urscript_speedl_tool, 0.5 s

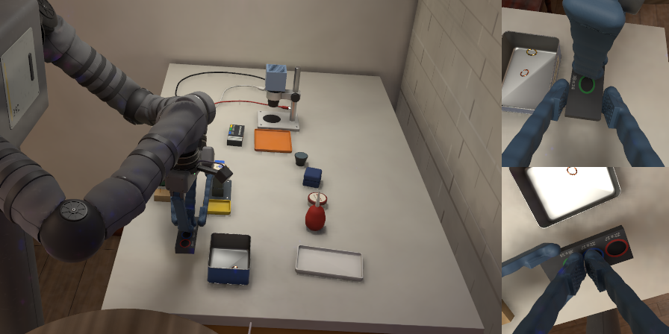R -81 841 1123, 6 100 5, -25 6 -97, 1. L -80 857 1164, 2 71 -71, -100 5 2, 39. Camera 944, 3 52 85, 100 -7 0

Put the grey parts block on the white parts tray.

speedl(in_tool([0.000, 0.000, 0.010, 0.00, 0.00, 0.00]), a=5) # right
rq_move(222) # right
speedl(in_tool([0.000, 0.000, 0.000, 0.00, 0.00, 0.00]), a=5) # left
rq_move(194) # left
